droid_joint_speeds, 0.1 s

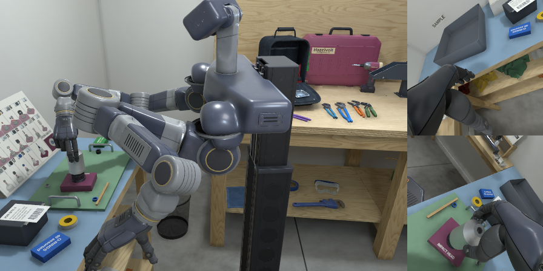R joints 30 76 -59 59 98 -99 -73, 546 -151 141, 0 0 -100, -21 98 0, 48, tips 15 14 124, 24 77 125, 7 78 125, -10 43 56, -22 42 51. L joints -1 110 84 125 -79 -104 -122, 296 407 183, 0 0 -100, -100 0 0, 96, tips 15 12 123, 21 -106 124, 4 -106 125, -13 -107 122, -28 -104 102. Torso joints 560. Base. Camera 180 924 699, -8 -90 -42, -100 9 1

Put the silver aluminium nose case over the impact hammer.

[0.00, -0.04, -0.01, 0.00, -0.03, 0.02, -0.02, 0.65, 0.000, 0.000, 0.000, 0.000, 0.000, 0.000, 0.000, 0.000, 0.000, 0.000, 0.000, 0.000, 0.000, 0.000, 0.000, 0.00, 0.00, 0.00, 0.00, 0.00, 0.00, 0.00, 0.00, 0.000, 0.000, 0.000, 0.000, 0.000, 0.000, 0.000, 0.000, 0.000, 0.000, 0.000, 0.000, 0.000, 0.000, 0.000, 0.000, 0.000, 0.000, 0.00]
